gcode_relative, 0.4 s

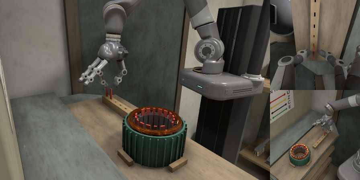R 529 -58 131, 7 1 -100, 97 24 7, 25, tips 0 -25 176, 30 125 157, 0 22 178, -30 125 157. Camera 713 689 363, -35 -88 -33, -93 36 3

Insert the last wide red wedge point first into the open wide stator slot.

G91 G1 X0.8 Y0.5 Z-17.4 A0.0 B0.0 C0.0 S5.1
M100 (thumb) 0.0 7.2 0.1
M100 (middle) 0.0 -7.7 0.1
